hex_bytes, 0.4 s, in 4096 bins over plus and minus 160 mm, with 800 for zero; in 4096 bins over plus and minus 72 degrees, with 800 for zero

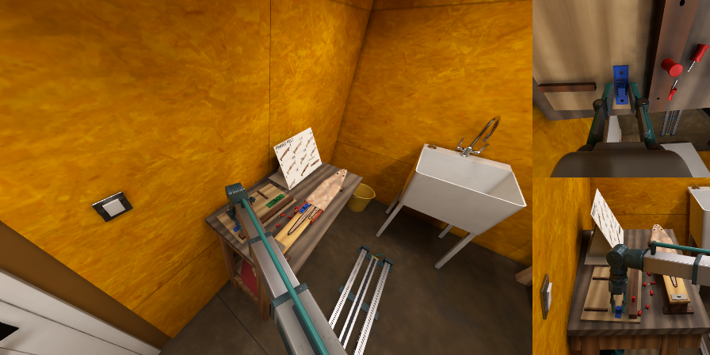R -138 756 570, 0 100 0, 70 0 -71, 24. Base. Camera 788, 0 62 79, 100 0 0

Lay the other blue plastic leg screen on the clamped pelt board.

800800800800800800FF8800800800
